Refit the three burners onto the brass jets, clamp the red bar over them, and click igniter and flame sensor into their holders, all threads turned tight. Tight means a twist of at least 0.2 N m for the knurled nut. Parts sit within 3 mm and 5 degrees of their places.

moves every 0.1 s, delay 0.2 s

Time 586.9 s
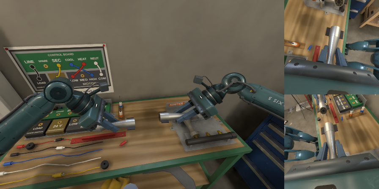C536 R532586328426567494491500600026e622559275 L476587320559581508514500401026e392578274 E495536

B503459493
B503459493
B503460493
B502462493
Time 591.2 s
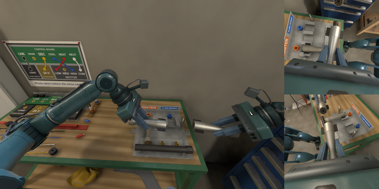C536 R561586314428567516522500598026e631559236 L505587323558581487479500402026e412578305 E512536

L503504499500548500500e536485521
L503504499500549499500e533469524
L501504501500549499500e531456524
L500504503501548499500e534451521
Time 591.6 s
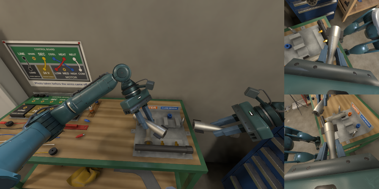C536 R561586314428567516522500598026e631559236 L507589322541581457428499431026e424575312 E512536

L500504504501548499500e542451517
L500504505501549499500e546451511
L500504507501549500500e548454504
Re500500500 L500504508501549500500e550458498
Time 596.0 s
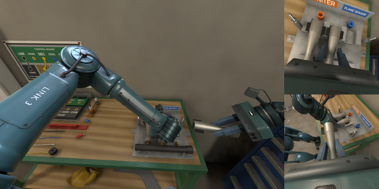C536 R561586314428567516522500598026e631559236 L522617338506581559600497495037e460529320 E512536

R499500501500501500500 L497472501500499500500
R496502504500506500500 L485465503501493500500e487474496
R491506510500513500500 L469466505503486501500
R486511516500522500500 L453474507504479501500
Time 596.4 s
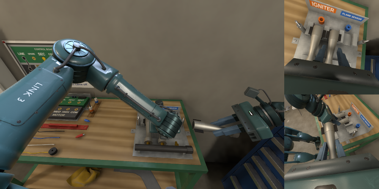C536 R561586314428567517523500597026e631559236 L521609338505580559600497496037e458526319 E512536

R482515521500528500500 L442484508505475501500
R480516522500530500500 L436492509505473502500e474493499
R479516522500531500500 L435495508505472503500e477494498
R480515522500532500500 L433498508505471504500
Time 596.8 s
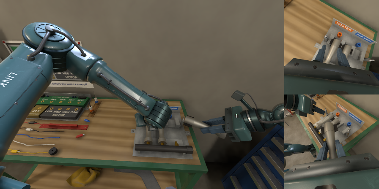C536 R555592322438568539553500585026e631559236 L501600341485577562596497527037e449517318 E512536

R480516523500533500500 L431499507505470505500
R480516524500533500500 L429500507505469505500
R480517523500534500500 L427500506504468505500e471502496
R481516521501534500500 L426500505504467506500
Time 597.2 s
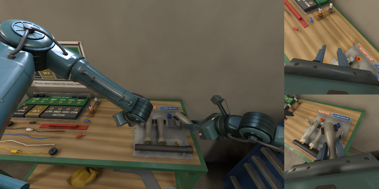C536 R546598331462568563585500552026e626566246 L473599344456571555577498564037e438516317 E512536

R483515519501532500500 L427499505503467507500
R486512515500526500500 L428500504502468507500
R490509510500519500500e471509524 L431499503502469507500e467514493
R495505505500511500500e486497516 L441499502501474506500e470516493
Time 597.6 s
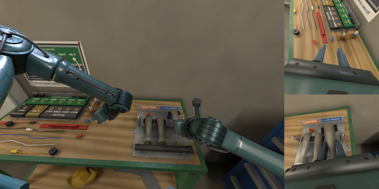C536 R539604340494567574600500509026e610581262 L442599346429564531540499592037e424518316 E512536

L456499501500480504500
R500500501 L475499501500488503500
L490499501
hold
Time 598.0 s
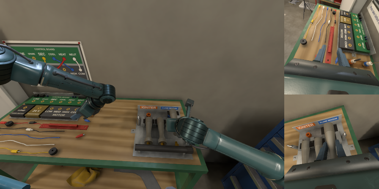C536 R537606342504567574600500495026e602582269 L420599347419558505506500600037e412524313 E512536

hold
R499506498501500499500e505490503 L491510501
R499514497502500499500e509479507 L479520502500501500494e485517496
R500520499e509474510 L469530502e476528493
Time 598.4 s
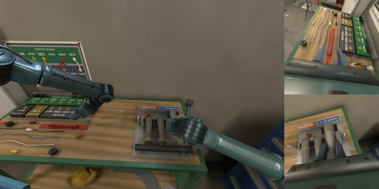C536 R537607342503567574600500495026e602582269 L418599347418557504504500600037e412524312 E512536

R500521500e506475511 L465533502500501500495e473533490
R500518500e502479510 L466532502e477532487
R500512499e502483508 L469528502e481525489
R500506495e501487506 L476522501e487519491
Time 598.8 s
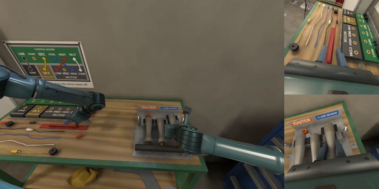C536 R536615341504566575600499495026e605573272 L406611348418557504505500600030e404534310 E512536

R499502491e502489504 L483515501500500500470e490515493
R499500489e502490503 L491508500
R500499490e502491502 L497503500
R500500493e502494501
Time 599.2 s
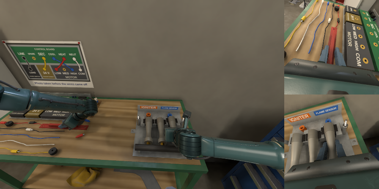C536 R536617339504566575600499496026e605567275 L396619349418557504505500600017e397543306 E512536

hold
hold
hold
R499500500500500500511 L500486500
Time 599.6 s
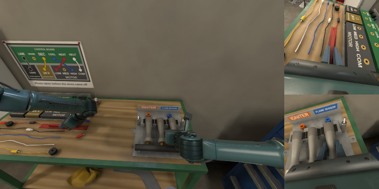C536 R536618337504566575600499496026e606564276 L396620349418557504505500600011e397543306 E512536

L501472500500501500500
R500499500 L505459501500504500500
L510455502500507500500
L520454504500514500500
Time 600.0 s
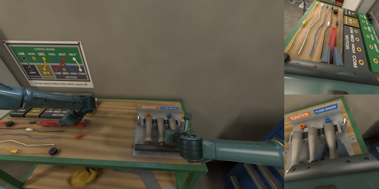C536 R536617337504566575600499495037e606564276 L396612349418558505506500600011e395541304 E512536

R500499500 L530458506500523500500
R500493500 L543466508500532501500e498482495
R500486500 L553476509500539501500e501485498
R500479500 L562485509500544500500e502488499
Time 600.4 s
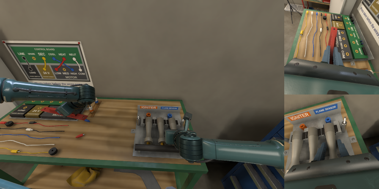C536 R536617337504566575600499496037e606564276 L406594351423558526532500595011e391534300 E512536

R500474500 L567493508500547499500e500498498
R500471498 L570500508500548499500e495511497
R500469497 L571503507500548500500e492516496
R499468494 L571504505500549500500e494510495
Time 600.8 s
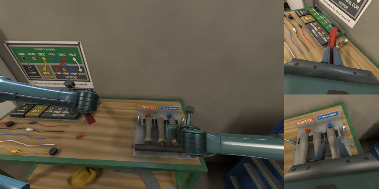C536 R536608337504566575600499496037e606560277 L433588354454557567582500557011e391529299 E512536

R499468492 L572504503500549499500e497503496
R499468491 L573503501500549499500e500497499
R499471491 L573504499500549500500e505492504
R500478492 L572504497500549500500e511490509
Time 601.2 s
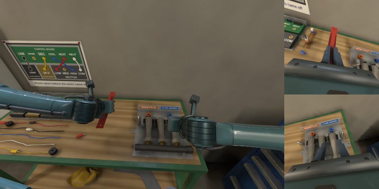C536 R536594334504566575600499495037e608554277 L462590356508557582600500491011e389533298 E512536

R500485494 L570504496499549499500e519487515
R500492497 L569505495499549499500e533479523
L568506494500549499500e553468530
L565508494500548499500e571470533
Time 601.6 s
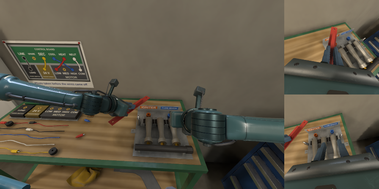C536 R536586331504566575600499495037e609549277 L492592354559558557569500428011e394529302 E512536

L560511494500545500500e575484530
L546514495500535500500e559506524
L529517495499523500500e537517516
L513511498499510500500e516514508
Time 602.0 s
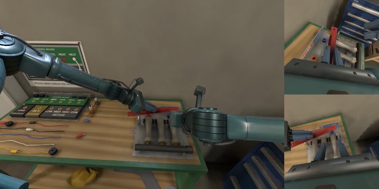C536 R536586331504566575600499495037e608548277 L519596351581558508509500400011e420518314 E512536

L504504500500503500500e504505502
hold
hold
L502502500501499499500
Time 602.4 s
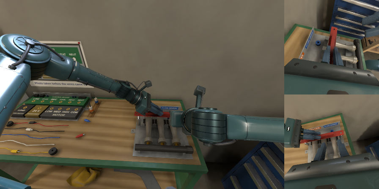C536 R536586331504566575600499495037e608548277 L524599350581558495495500400011e430523318 E512536

L504504500503499498500
L503508499e495513502
L501510500e497512502
L500512500e499511502
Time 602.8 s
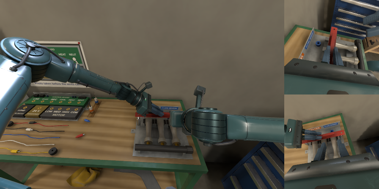C536 R536586331504566575600499495037e608548277 L525601350582557498496502400011e429525319 E512536

L500511500e500511502
L500510500
L500508501
L500505500
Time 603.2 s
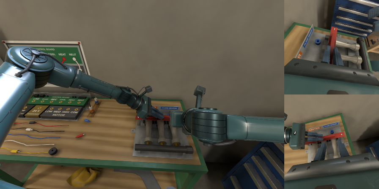C536 R536586331504566575600499495037e608548277 L525605350582556498496502400011e428529319 E512536

hold
hold
L500501499500500500517
hold
hold
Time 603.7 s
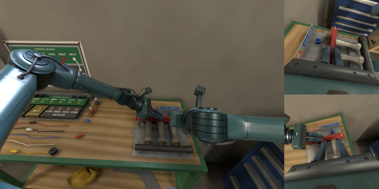C536 R536585331504566575600499495037e608548277 L525607350583556498496503400011e428531320 E512536

L500499500
hold
L500497501
L499487501
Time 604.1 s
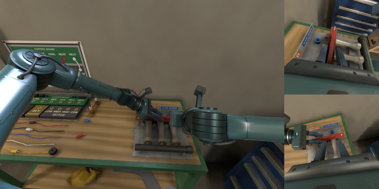C536 R536585331504566575600499495037e608548277 L525607350583556498496502400028e428531320 E512536

L497474500
L491462500e488474492
L487457500e481475489
L486461501e481480489
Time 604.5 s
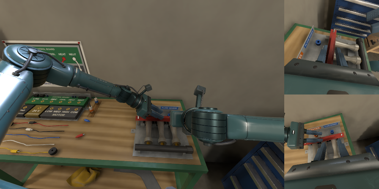C536 R536585331504566575600499495037e608548277 L525602350583556498496503400028e427527319 E512536

L489471501e485487491
L494484501e492494495
Le498498498
hold
